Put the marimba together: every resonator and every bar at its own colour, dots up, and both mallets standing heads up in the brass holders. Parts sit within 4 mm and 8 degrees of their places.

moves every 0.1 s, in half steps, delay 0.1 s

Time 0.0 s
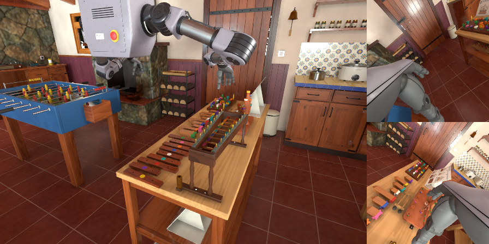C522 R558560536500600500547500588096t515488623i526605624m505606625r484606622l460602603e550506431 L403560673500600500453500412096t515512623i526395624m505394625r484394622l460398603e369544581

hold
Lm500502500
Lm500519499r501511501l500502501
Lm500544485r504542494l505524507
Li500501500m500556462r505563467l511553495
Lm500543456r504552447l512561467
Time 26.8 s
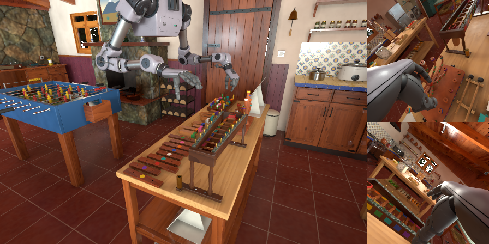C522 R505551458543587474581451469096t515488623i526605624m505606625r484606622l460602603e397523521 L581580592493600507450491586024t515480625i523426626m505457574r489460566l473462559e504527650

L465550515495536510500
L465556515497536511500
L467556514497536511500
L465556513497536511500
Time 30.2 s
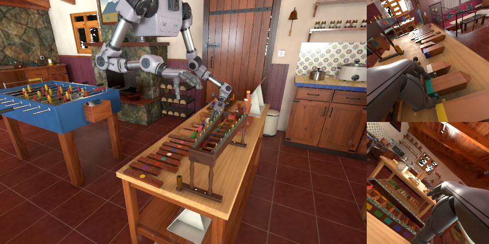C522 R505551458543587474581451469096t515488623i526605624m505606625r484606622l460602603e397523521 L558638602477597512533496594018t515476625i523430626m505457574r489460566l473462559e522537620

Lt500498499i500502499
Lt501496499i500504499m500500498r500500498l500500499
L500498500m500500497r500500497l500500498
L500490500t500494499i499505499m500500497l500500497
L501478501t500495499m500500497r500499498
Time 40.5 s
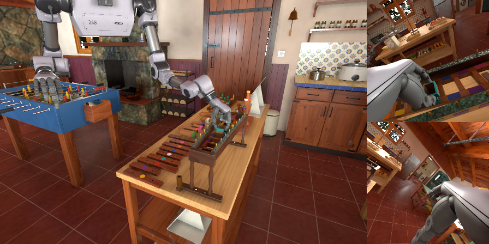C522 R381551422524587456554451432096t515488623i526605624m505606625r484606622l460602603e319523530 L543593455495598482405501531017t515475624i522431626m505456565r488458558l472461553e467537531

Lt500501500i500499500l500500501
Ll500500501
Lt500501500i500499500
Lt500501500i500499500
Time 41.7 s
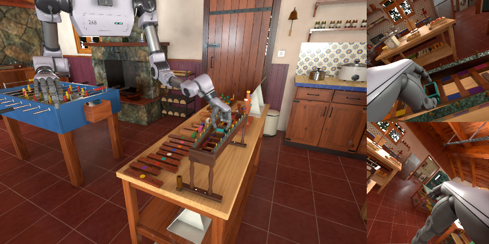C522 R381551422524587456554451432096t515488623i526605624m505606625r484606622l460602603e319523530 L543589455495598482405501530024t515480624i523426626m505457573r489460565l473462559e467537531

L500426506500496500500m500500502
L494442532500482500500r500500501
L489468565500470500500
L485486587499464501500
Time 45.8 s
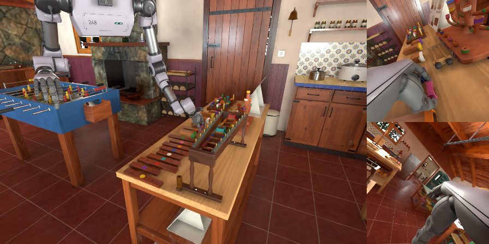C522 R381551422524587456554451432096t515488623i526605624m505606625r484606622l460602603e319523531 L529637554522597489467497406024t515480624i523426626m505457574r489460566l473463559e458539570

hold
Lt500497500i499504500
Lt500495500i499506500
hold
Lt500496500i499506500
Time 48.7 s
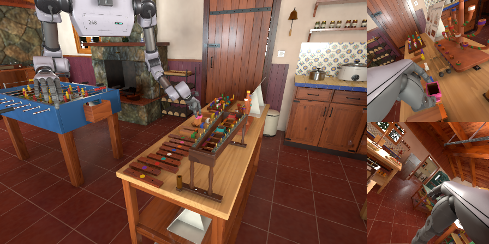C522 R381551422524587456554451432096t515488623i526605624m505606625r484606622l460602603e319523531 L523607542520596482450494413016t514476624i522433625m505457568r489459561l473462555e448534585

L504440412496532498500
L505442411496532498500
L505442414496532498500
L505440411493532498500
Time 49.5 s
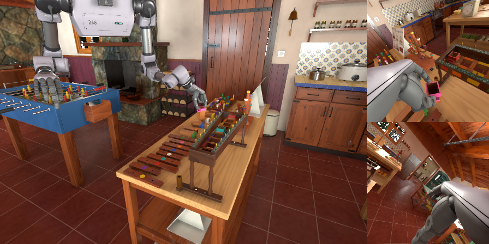C522 R381551422524587456554451432096t515488623i526605624m505606625r484606622l460602603e319523531 L525582504510595469416491446015t514476624i522434625m505457568r488459561l473462555e445540567

L505444408493534498500
L505450408494534500500
L505454408496532498500
L504460401496532498500
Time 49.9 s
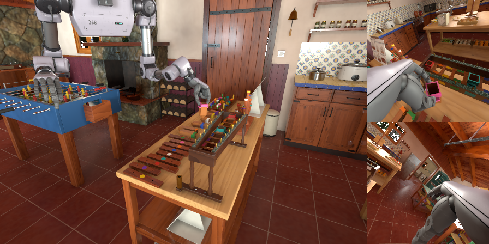C522 R381551422524587456554451432096t515488623i526605624m505606625r484606622l460602603e319523531 L525570484503593464406491469016t514476624i522433625m505457568r488459561l473462555e446542553

L505466398494534500500
L506472397493534498500
L506478397493534498500
L506488394493532498500
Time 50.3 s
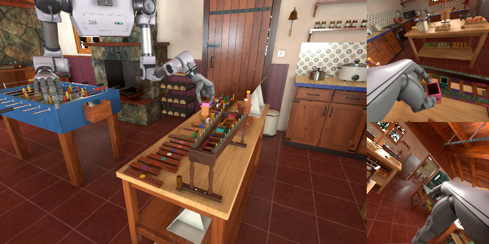C522 R381551422524587456554451432096t515488623i526605624m505606625r484606622l460602603e319523531 L526565465495592461401491490017t514477624i522433625m505457568r488459561l473462555e450541537

L506494394496532498500t502494499i500505499
L505498398496530498500t502493499i500506499m500499499r500500499l500499499
L504502404494528500500t502492499i500507499m500499498r500499498
L505506411494526500500t501492499m500500497l500499498
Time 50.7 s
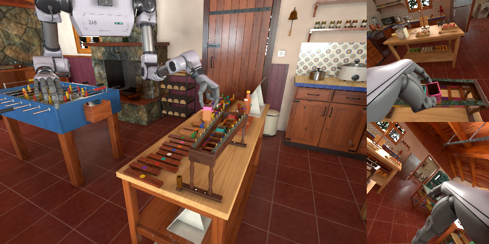C522 R381551422524587456554451432096t515488623i526605624m505606625r484606622l460602603e319523531 L527564442487591460401492514017t515476624i522432626m505456568r488459560l473461554e456537522

L505510420496526498500m500500498r500499498
L504516434496520498500i500508498m500500498
L504524448496516498500l500500499
L501524472497508500500
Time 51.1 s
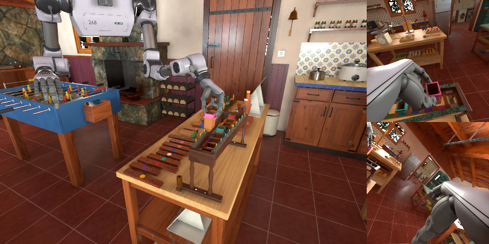C522 R381551422524587456554451432096t515488623i526605624m505606625r484606622l460602603e319523531 L527566426481590461405493531017t514476624i522432626m505456565r488458558l472461553e461532513

L502522493
L501514501t501494499i499507498
Lt501496499i499505499m500500501l500500501
Lm500500502r500501501
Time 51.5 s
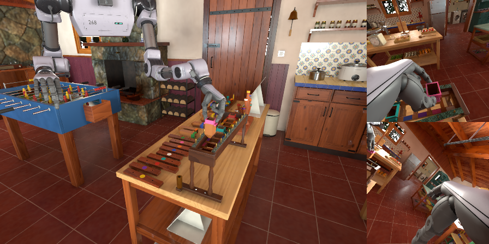C522 R381551422524587456554451432096t515488623i526605624m505606625r484606622l460602603e319523530 L527570423480590461406493533017t514476624i522432626m505456565r488458558l472461552e461532513

Lt501495499m500500503r500501502l500501502
hold
hold
hold
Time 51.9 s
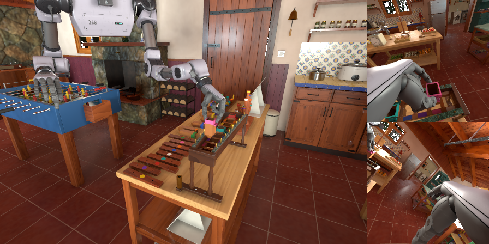C522 R381551422524587456554451432096t515488623i526605624m505606625r484606622l460602603e319523530 L527570423480590460406493533018t514477624i522432626m505456567r488459560l473461554e461532513

L501502501
hold
hold
hold
L500508500
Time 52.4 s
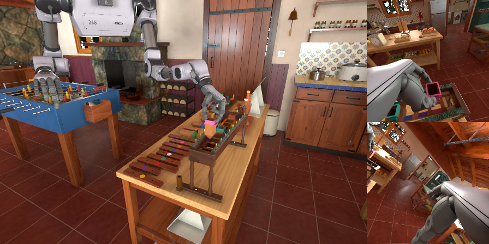C522 R381551422524587456554451432096t515488623i526605624m505606625r484606622l460602603e319523530 L528570424480590460406493533018t514477624i522432626m505456567r488459560l473461554e461532513

L500520500499498499500
L499534499497498497500
L499546499497498497500
L500552500
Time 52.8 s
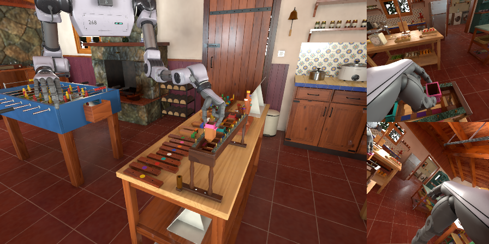C522 R381551422524587456554451432096t515488623i526605624m505606625r484606622l460602603e319523530 L528578423482589459405495532018t514477624i522432626m505456567r488459560l473461554e461533514

L500554500
L500554500
L500550500
L500542500
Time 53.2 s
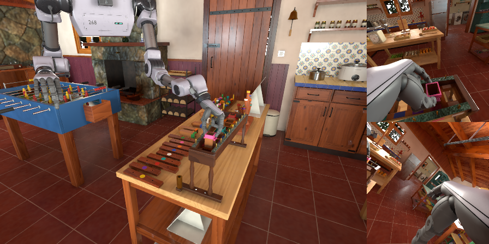C522 R381551422524587456554451432096t515488623i526605624m505606625r484606622l460602603e319523531 L528588423482589459405495532018t514477624i522432626m505456568r488459560l473461554e462532514

L500530500
L500520500
L500514500
hold
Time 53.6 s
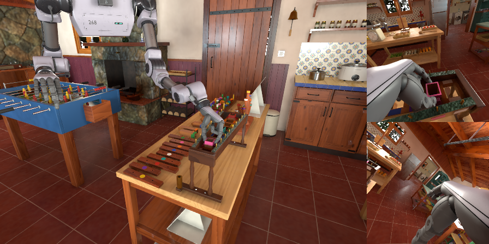C522 R381551422524587456554451432096t515488623i526605624m505606625r484606622l460602603e319523531 L528593423482589459405495532018t514477624i522432626m505456568r488459560l473461554e463532513

hold
hold
Lt501497500i500502500
Lt500501500i500501500
Li500499500
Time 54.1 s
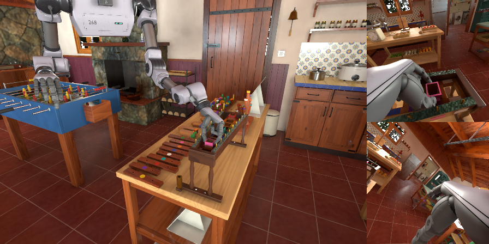C522 R381551422524587456554451432096t515488623i526605624m505606625r484606622l460602603e319523530 L528593423482589459405495532018t515477624i522432626m505456568r488459560l473461554e463532513

Lt500501500
Lt500501500i500499500
Lt500501500i500499500
Lt500504500i500496500
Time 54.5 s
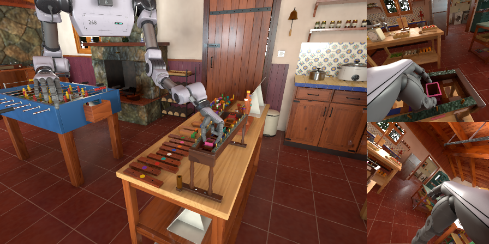C522 R381551422524587456554451432096t515488623i526605624m505606625r484606622l460602603e319523530 L528593423482589459405495532020t514478624i522431626m505456568r488459560l473461554e463532513

hold
Lt500505500
Lt500505500
Lt500505500i500497500
Lt500505500
L499496501t500506500
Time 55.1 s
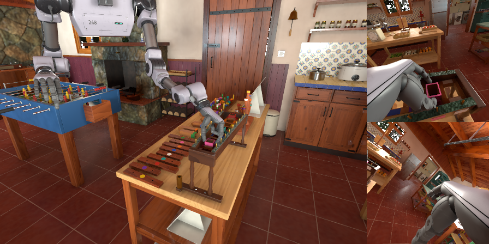C522 R381551422524587456554451432096t515488623i526605624m505606625r484606622l460602603e319523530 L528593423482589459405495532023t515480624i523429626m505456568r488459560l473461554e463532513

L499482501i500496500
L499458501500498500500t499506500
L500432500i500501500
L502430523504490502500t500499500i500501500m500500502r500500502l500500502
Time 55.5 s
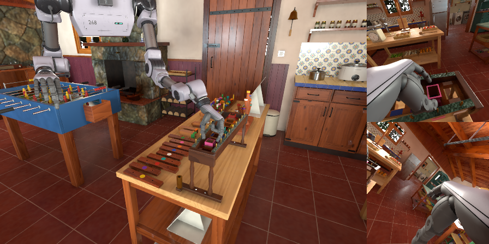C522 R381551422524587456554451432096t515488623i526605624m505606625r484606622l460602603e319523530 L527587424482589459405495531030t515485624i523425626m505456568r488459560l473461554e461533514

L503452562513478505500t500495501m500501504r500501504l500501503
L501478596517470506500m500501505r500501505l500501504
L504492608517470506500m500500504
L504496611517470506500m500500503r500500502l500500502
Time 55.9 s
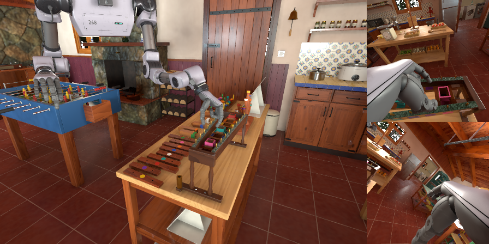C522 R381551422524587456554451432096t515488623i526605624m505606625r484606622l460602603e319523530 L528578438486592463401491514025t514482625i523426626m505457572r489460564l473462558e457537523

L504498608517470506500t501499500r500500501
L505500609515470505500r500500501l500500501
L505502612517470506500
L505502612517470506500
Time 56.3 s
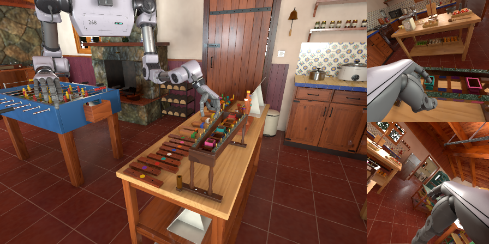C522 R381551422524587456554451432096t515488623i526605624m505606625r484606622l460602603e319523530 L529577462489595471401486491024t515481625i523426626m505457574r489460566l473462559e455540536

L507502608517470506500
L505508609518470505500
L505512612518470505500
L505520612517470506500
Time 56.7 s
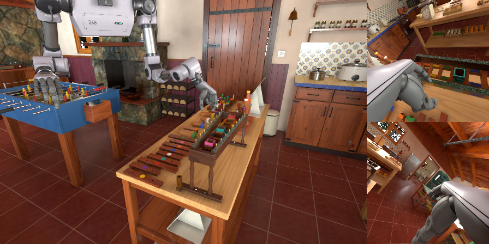C522 R381551422524587456554451432096t515488623i526605624m505606625r484606622l460602603e319523530 L530579488491598481408485465024t515481625i523426626m505457574r489460566l473462559e457541549

L507524608517470506500
L507530605518468505500
L505536601517468506500
L505544601517470506500
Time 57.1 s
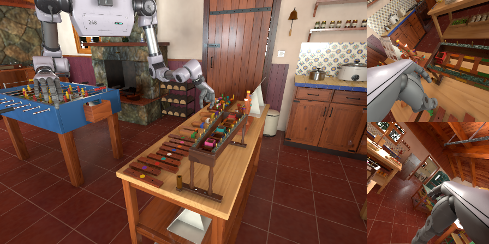C522 R381551422524587456554451432096t515488623i526605624m505606625r484606622l460602603e319523530 L531584508490599489417486446024t515481625i523426626m505457574r489460566l473462559e462539564

L505548601517470506500
L504552596517470506500
L504556594517470506500
L504558594517470506500
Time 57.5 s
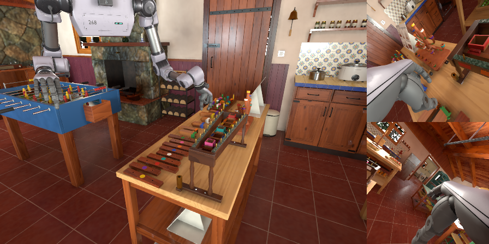C522 R381551422524587456554451432096t515488623i526605624m505606625r484606622l460602603e319523530 L532595530487599498432490427024t515481625i523426626m505457574r489460566l473462559e467536574

L504558594515472505500
L506558592515472505500
L506558592517470506500
L505556585515472505500
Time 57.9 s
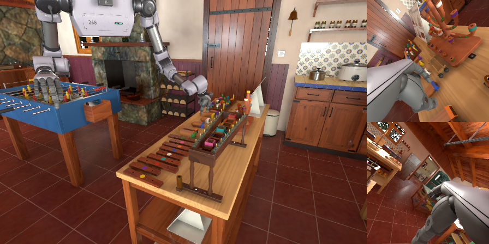C522 R381551422524587456554451432096t515488623i526605624m505606625r484606622l460602603e319523530 L533607550482598506450496414024t515481625i523426626m505457574r489460566l473462559e471534578

L503558581514474503500
L502558561511482503500
L503554536507490502500
L501542513503496500500
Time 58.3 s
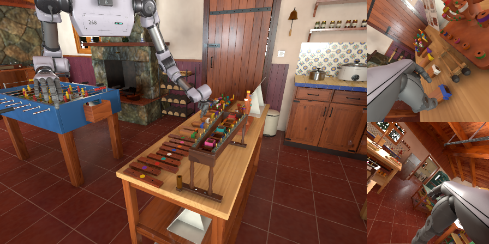C522 R381551422524587456554451432096t515488623i526605624m505606625r484606622l460602603e319523531 L534621566477597512466503406024t515481625i523426626m505457574r489460566l473462559e475534573

L498528504
L500512500
hold
hold
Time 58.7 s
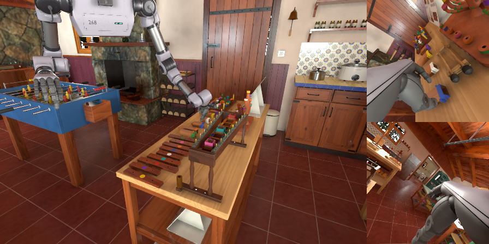C522 R381551422524587456554451432096t515488623i526605624m505606625r484606622l460602603e319523531 L534625567477597512466504406024t515481625i523426626m505457574r489460566l473462559e475535570

hold
hold
L501510501500496500500
L503522503500494500500
L504532502500492500500
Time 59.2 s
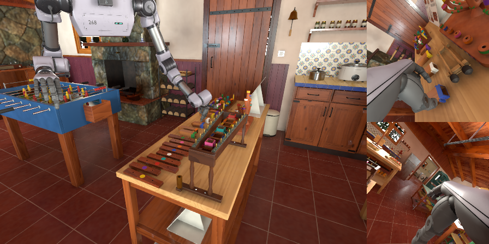C522 R381551422524587456554451432096t515488623i526605624m505606625r484606622l460602603e319523530 L534627567477597512468504405024t515481625i523426626m505457574r489460566l473462559e476535568

L504538504500492500500
L503538503
L500532500
L500526500
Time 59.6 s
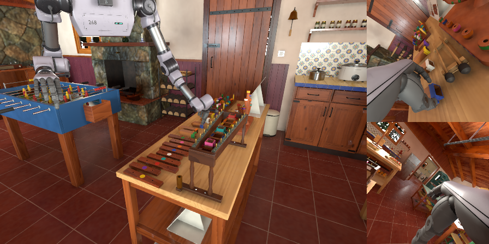C522 R381551422524587456554451432096t515488623i526605624m505606625r484606622l460602603e319523531 L535634568476597511472504404024t515481625i523426626m505457574r489460566l473462559e479536558

L500518500
L500508500
hold
hold
